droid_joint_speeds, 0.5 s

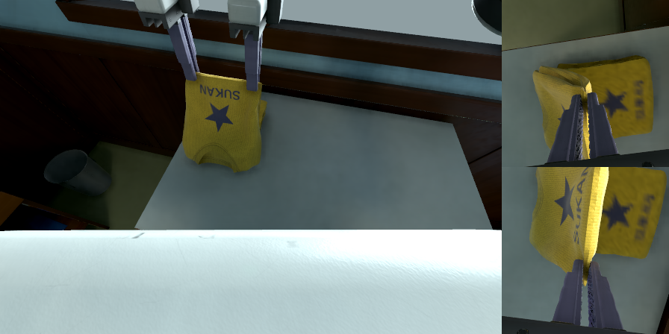R joints 106 6 -92 66 105 -96 -15, 513 -6 985, 0 0 -100, 97 -25 0, 8. L joints 105 23 -93 70 102 -97 -57, 549 138 986, 0 0 -100, 97 -25 0, 8. Torso joints 303. Base. Head 0 60. Camera 137 0 1255, 50 0 -87, 0 -100 0

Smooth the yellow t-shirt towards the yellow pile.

[-0.01, -0.01, -0.01, -0.03, -0.01, 0.01, -0.02, 0.94, -0.01, -0.02, 0.00, -0.04, -0.01, 0.01, -0.02, 0.94, 0.000, 0.000, 0.000, 0.000, 0.00, 0.00]
